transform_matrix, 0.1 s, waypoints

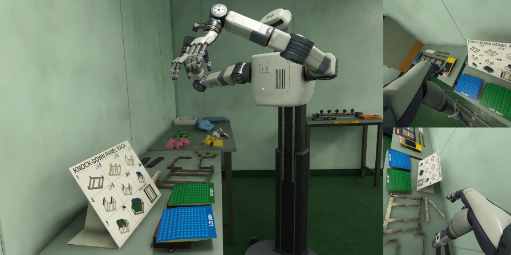R 323 -446 1363, 0 0 -100, 100 0 0, 96, tips 15 -12 123, 23 106 124, 6 106 125, -10 40 66, -21 39 60. L 645 -50 1385, 0 0 -100, -100 0 0, 96, tips 15 12 123, 21 -106 124, 4 -106 125, -13 -107 122, -28 -104 102. Base. Camera 1458 624 1336, -73 -66 -16, -66 75 -5
right matrix: -0.001 1.000 0.000 0.323 1.000 0.001 0.001 -0.446 0.001 0.000 -1.000 1.363; gripper: 0.096; thumb: 0.015 -0.012 0.123; index: 0.023 0.106 0.124; middle: 0.006 0.106 0.125; ring: -0.010 0.040 0.066; little: -0.021 0.039 0.060
left matrix: 0.001 -1.000 0.001 0.645 -1.000 -0.001 -0.001 -0.050 0.001 -0.001 -1.000 1.385; gripper: 0.096; thumb: 0.015 0.012 0.123; index: 0.021 -0.106 0.124; middle: 0.004 -0.106 0.125; ring: -0.013 -0.107 0.122; little: -0.028 -0.104 0.102
base: 0.000 0.000 0.000

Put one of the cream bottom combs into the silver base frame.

right matrix: 0.000 1.000 0.000 0.324 1.000 0.000 0.001 -0.445 0.001 0.000 -1.000 1.364
left matrix: 0.001 -1.000 0.000 0.646 -1.000 -0.001 0.001 -0.050 -0.001 0.000 -1.000 1.386
base: -0.043 -0.032 0.092
